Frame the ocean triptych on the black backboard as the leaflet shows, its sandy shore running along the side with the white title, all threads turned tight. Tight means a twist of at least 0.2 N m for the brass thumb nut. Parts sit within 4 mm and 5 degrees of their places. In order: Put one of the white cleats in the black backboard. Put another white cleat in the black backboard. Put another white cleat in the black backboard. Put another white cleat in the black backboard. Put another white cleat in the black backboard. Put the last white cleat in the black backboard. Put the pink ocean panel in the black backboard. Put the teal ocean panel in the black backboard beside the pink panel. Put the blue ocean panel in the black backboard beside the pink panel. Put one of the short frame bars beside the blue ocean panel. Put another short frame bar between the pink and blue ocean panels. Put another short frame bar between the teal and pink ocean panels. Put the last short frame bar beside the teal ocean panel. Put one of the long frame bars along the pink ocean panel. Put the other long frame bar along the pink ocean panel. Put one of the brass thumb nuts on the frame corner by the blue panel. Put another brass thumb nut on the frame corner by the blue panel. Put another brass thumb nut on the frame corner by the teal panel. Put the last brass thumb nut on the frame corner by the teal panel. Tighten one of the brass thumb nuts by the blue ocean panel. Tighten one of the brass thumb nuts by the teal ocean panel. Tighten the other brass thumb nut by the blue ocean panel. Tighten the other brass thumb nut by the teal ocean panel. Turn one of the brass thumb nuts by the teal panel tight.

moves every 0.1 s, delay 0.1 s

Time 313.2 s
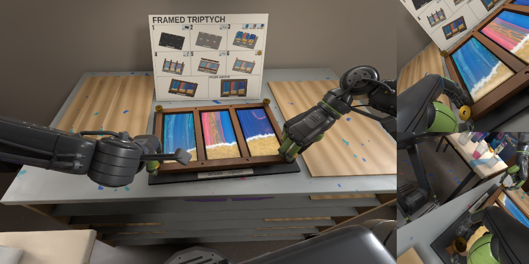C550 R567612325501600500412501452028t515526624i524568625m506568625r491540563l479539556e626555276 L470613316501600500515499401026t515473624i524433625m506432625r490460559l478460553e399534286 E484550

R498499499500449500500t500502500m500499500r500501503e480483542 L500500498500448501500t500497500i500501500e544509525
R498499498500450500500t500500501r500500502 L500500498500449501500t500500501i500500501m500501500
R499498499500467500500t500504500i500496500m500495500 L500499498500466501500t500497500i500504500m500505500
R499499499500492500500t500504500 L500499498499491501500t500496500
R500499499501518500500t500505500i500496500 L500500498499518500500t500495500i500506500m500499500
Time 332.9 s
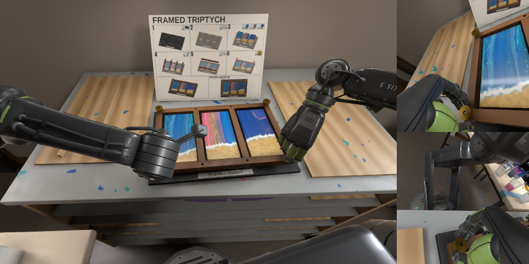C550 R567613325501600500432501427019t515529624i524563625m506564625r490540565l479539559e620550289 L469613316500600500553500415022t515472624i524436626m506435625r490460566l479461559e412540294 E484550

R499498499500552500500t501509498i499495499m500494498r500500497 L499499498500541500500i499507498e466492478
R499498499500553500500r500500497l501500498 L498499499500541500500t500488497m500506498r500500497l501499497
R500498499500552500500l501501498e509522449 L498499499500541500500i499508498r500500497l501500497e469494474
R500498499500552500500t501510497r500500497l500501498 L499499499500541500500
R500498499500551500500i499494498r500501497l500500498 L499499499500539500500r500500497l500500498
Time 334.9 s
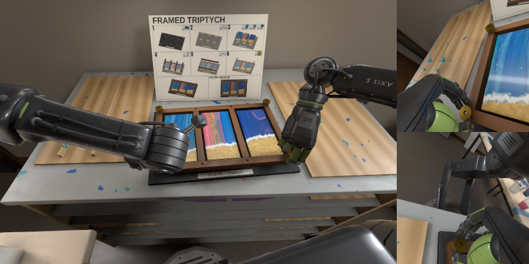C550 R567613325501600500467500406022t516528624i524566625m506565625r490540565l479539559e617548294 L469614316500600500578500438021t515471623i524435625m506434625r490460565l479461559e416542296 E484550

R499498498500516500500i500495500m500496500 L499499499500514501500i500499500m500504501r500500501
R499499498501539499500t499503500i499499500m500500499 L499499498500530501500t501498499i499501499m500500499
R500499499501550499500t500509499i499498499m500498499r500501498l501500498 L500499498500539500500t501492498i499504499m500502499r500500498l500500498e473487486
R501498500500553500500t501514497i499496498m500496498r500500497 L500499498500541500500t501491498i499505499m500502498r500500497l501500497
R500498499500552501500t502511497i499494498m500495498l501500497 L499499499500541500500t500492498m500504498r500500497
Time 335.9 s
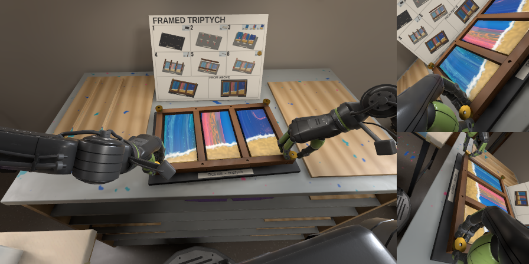C550 R567613325501600500404501528018t515530624i524562625m506563625r490540561l479539555e629562260 L469614316500600500470500405019t516470624i523437625m506437625r490460561l479460555e393537281 E484550

R500498498500539500500t502511497r500501497l500501498 L499499499500530500500r500499497l500499498
R500498498500520501500m500493497l500501498 L499498499500515499500i499507498l500499498
Rl500501498 Lt499493498i499505498l500499498
Rr499501498 L499499499t500494499i499504499m500505499r500499498
Lt500495499m500504499l500499499
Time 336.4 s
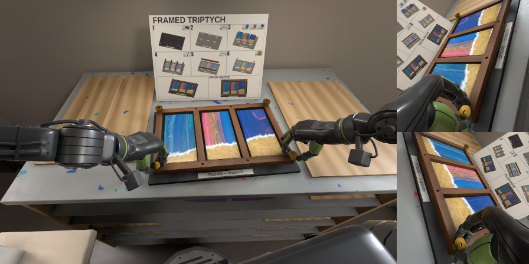C550 R567613325499600500427500568018t515530624i524563626m506563625r491541557l479541552e629564248 L469614316500600500439500421018t515470624i524437625m506436625r490459557l478459552e388532274 E484550

R499498499500498499500t501506499i499496499m500496499r500501500 L499499499500498500500t500497499i500502499m500502499r500499500
R499499499500494499500t500501500i500499500m500499500r501500501 L499499499500494500500t500499500i500500499m500500499r500501501l500500501
R500499499500484499500t500498500i500502500m500502500r501499501l500500501 L499500499500486500500t500501500i500498500m500498500
R500499499500468500500t500496500i500504500m500504500e500496521 L499499499500474500500t500503500i500497500m500497500
R499500499499456500500i500504500m500504500 L500499499500465500500e516508519
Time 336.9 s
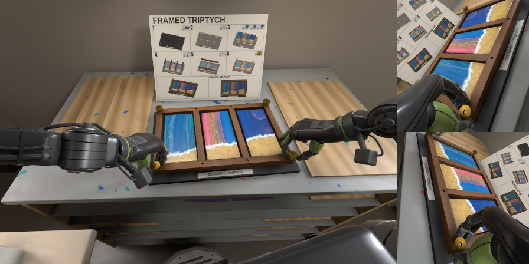C550 R568613325501600500416501554021t516529624i524565626m506565626r491541557l478541552e629564251 L469614316500600500452500412022t515471624i524436625m506434625r490459557l478459552e388534276 E484550

R499500500500450500500 L500499500500461500500t500501500
R500499500500448500500i500502500r499499502l501499502 L500500500500460500500
R499499500500447500500r499501504l500499504 L500500500500459500500t500501500i500498500m500499500r500500502l501501502e535505528
R498499500500447500500r499501505l500499503 L499499499500459500500t500501500r500500504l501502503
R499499499500447500500r500499504 L499499499500459500500r500501504l500501502e536506522
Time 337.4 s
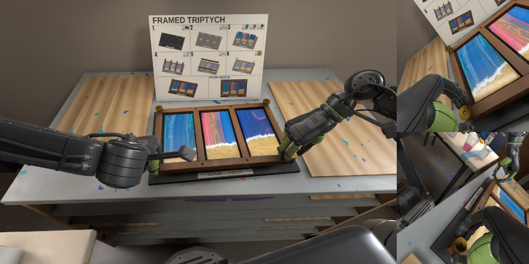C550 R567613325501600500407500462028t515526624i524569626m506568626r490541560l478540555e627556273 L469614316501600500524500403026t515473624i524433625m506432625r491459558l478459553e400539288 E484550

R499500498500447500500t500502499i500498499m500498499r500499505l501499504e479484545 L500500499500459500500t500499500m500501500r500500507l500501506
R499499499501447500500t500507499i500495499m500496499r500500502l501500503 L500499498500458500500t500494499i499502500m500503499r499500504l500501504
R499498499500455500500t500510498i499494499m500495499r500501498l501501499 L500499498500465500500t500496500i500504500m500505500r499500504l501501504e528506512
Rt501511497i499494499m500495498r500500497l501500497 Lt500501500
R499499498500504500500t500510497r500500497l501500497 L499499499500505501500i500504501m500504501r500500501
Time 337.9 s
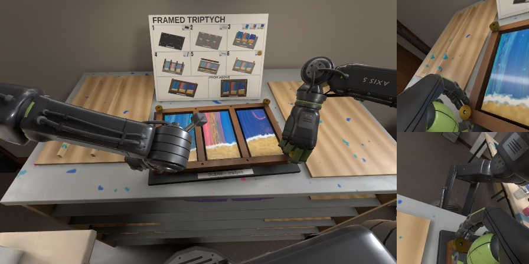C550 R567613325500600500471500404020t516530624i523564625m506564625r490540563l479540557e616548295 L469614316500600501580500440022t515471624i524435625m506435625r490460566l479461559e417543296 E484550

R499499498501528499500r500500497l500500498 L499499498500525500500i500504500m500499500e487490493
R499498498501542499500t500510498i500496499m500496499l500500498 L499499498500537500500t500499500i500499500m500501500
R499498498500546500500m500495499r500500497l500500498 L499499498500541500500t501494499i500501499m500502499r500500499l500499499
R499498499500546501500t501511497r500501497l500501498 L499499499500541500500t501490498i499503498m500505498r500500497l500500498e469491481
R499499499500546500500t501512497i499496499m499494498l500501498 L499499499500541500500t501488497i499506498m500506497l501500497
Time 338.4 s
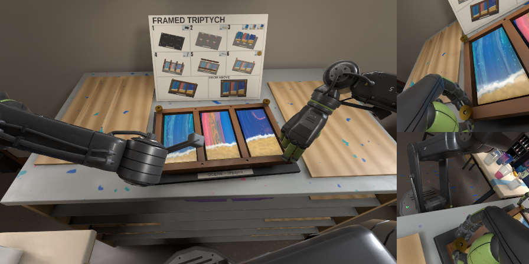C550 R567613325501600500421501438019t515530624i524563625m507564625r490540559l479540554e622552285 L469614316500600500537500407020t515471624i524436625m506437625r490460566l479461559e408539292 E484550

R499499499501547500500r500501498e513520454 L500499499500541500500t500490498m500505498r500500497l501500497
R499498499501547500500r500501498l500501499 L500499499500541500500t500493499i499504500m500504499r500500497
R499498499500546500500 L499499498500541500500r500500497l500500498e473492474
R500499499500546500500 L499499498500541500500t500493498i499504499r500500497l500500498
R500498499500540500500t501508498i500497499m500497499e501512466 L499499499500535500500t500495499i500503499m500503499r500500499
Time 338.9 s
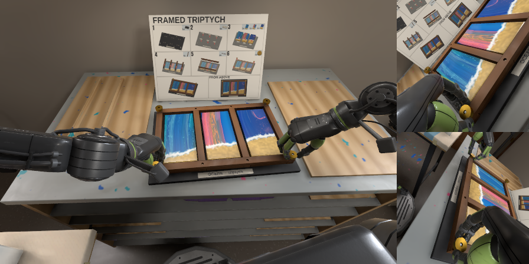C550 R567613325501600499402501521018t515531624i523563625m506564625r490542556l478541551e628561262 L469613316499600500461500408019t516470624i524436626m506437625r490460561l479461555e391535279 E484550

R499498500500519500500t500502500i500499500m500499500 L499499499500516499500t500499500i500501500m500501500r500500501l500500501
R499499500500495500500t500498500i500501500m500501500r500500501 L500499499499495499500t500502500i500499500m500499500
R500499500500473500500t500497500i500503500m500503500 L500500499499476500500t499504500i500497500m500497500
R499499500500459500500 L500500499500464500500m500497499e515511519
R499499500500454500500 L500500499501459499500t500502500
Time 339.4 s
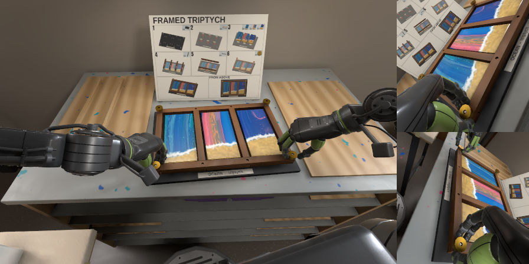C550 R568613325501600499402501521023t515528624i524566625m506566625r490542557l478541552e629562258 L469614316500600499462499408024t515472624i524433626m506434626r490460562l479461556e389534277 E484550

R499499500500453500500t500499500r500499501l500499501 L500499500501458499500m500498500r500500501l501500501e531505527
R499499499500453500500t500499500i500501500r500498503l500500503 L500499500500458500500t500501500r500500502l500500502
R499499499500454500500r500499504l500500503 L500499499500459501500
R499499499500454500500t500499500i500501500l500499503 L499499499500459500500m500499500r500500502l500500502e536507522
R498499499500454500500t500501500r499500506l501498506e480484540 L499499499500458500500t500499500i500502500m500501500r500499503l500500502
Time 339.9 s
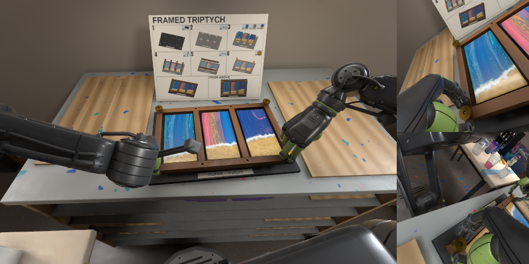C550 R567613325501600500422501438026t515527624i524567625m506568625r491540560l478541554e624553281 L469613316501600500538500407027t515474624i524432626m506432625r490460564l478461557e404538290 E484550

R498499498500454500500t500506499i500498500m500498499r499500504l501498504 L499499499500458501500t500494499i499504499m500503499r500499501l501500501
R499499499500460500500t500504500i500496500m501496500r500500504l501499503 L500499498500465501500t500496500i500506500m500505500r500500501l500500501
R500499499500482500500t500499500l500500501 L500500498500484500500t500499500i500506500m500505500
R499499498500506500500i500496500m500497500r500500501 L500499499500505500500t500503500m500504500r500500501l500500501
R499499498500527499500t499501500i500501500m500501500 L499499498500524500500t501498499i500501499m500500499
